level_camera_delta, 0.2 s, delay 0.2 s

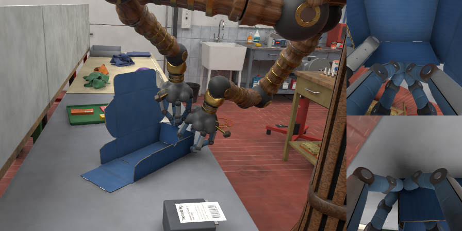R 100 531 1167, -29 94 18, -95 -26 -15, 15, tips 0 -15 168, 14 -4 168, 4 20 170, -22 -5 172. L 36 441 1217, 5 98 18, -99 8 -12, 2, tips 0 10 181, 11 -1 181, 0 -12 180, -12 -1 181. Base. Camera 558, 2 33 95, 100 -6 0

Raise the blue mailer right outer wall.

R501500501500500500485t500502499i488504491m496484490r520505487 L499501500500500500498t500493496i490500495m500509496r509500496 B500500500
